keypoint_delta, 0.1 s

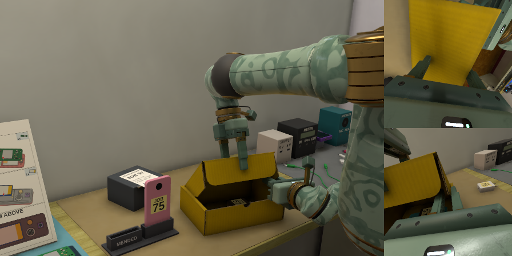R 232 478 1088, -38 10 92, 92 3 38, 16. L 130 433 1069, 15 92 -35, 38 -38 -84, 81. Base. Camera 577, 1 30 95, 100 -4 0

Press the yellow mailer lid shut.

R502500493 L499503501499502504502498496 B500500500
